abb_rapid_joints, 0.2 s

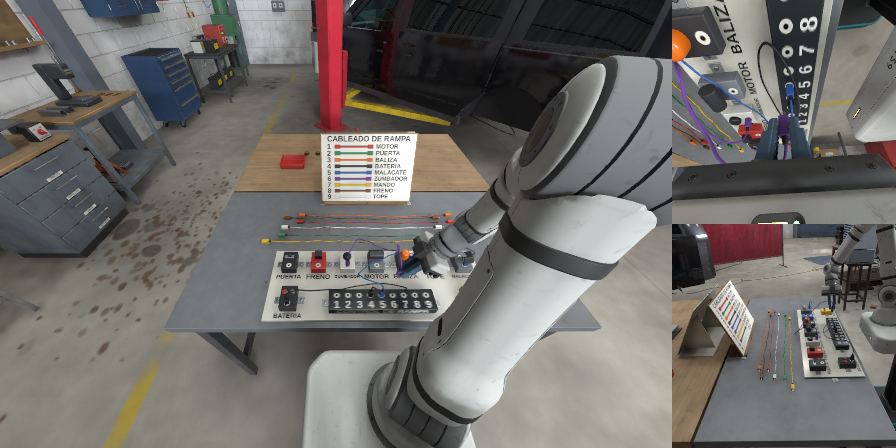R joints 29 11 137 35 55 -145, 356 -46 1003, 0 54 -84, -100 0 1, 13. Torso joints 528. Base. Head 0 46. Camera 3 150 1561, 70 0 -72, 0 -100 0
MoveAbsJ [29.2,10.6,137.1,34.6,55.2,-144.8], vmax, fine, tool0;
g_MoveTo 12.8;
Set_torso [528.0];
Set_base [0.0,0.0,0.0];
Set_head [-0.1,45.9];

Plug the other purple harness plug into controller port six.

MoveAbsJ [30.0,16.1,140.2,38.3,48.7,-151.8], vmax, fine, tool0;
g_MoveTo 0.0;
